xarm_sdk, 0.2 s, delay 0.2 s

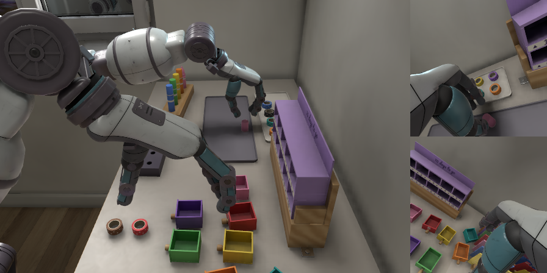R 684 -154 228, 0 0 -100, 100 0 0, 119, tips 21 -14 152, 30 130 154, 6 130 155. L 833 368 79, 4 2 -100, -96 -29 -4, 29, tips 22 -33 153, 34 -82 155, 9 -83 155. Base. Camera 752 -498 554, -4 83 -55, 100 2 -4
right.set_servo_cartesian([683.7, -154.0, 228.4, -180.0, 0.0, 90.0])
right.set_gripper_position(850)
right.move_thumb(21.3, -13.5, 151.9)
right.move_index(30.0, 129.6, 153.6)
right.move_middle(5.7, 130.2, 154.5)
left.set_servo_cartesian([833.2, 368.4, 78.6, -177.5, 0.3, -73.1])
left.set_gripper_position(211)
left.move_thumb(21.8, -32.6, 153.0)
left.move_index(33.8, -82.0, 154.9)
left.move_middle(8.9, -83.0, 154.5)
base.move(0.0, 0.0, 0.0)

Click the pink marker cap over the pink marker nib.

right.set_servo_cartesian([683.7, -153.9, 228.2, -180.0, 0.0, 90.0])
left.set_servo_cartesian([832.8, 367.6, 39.7, -177.5, 0.3, -73.1])
left.set_gripper_position(145)
left.move_thumb(21.9, -36.7, 152.3)
left.move_index(33.3, -78.7, 154.1)
left.move_middle(8.9, -79.1, 153.8)
base.move(0.0, 0.1, 0.0)
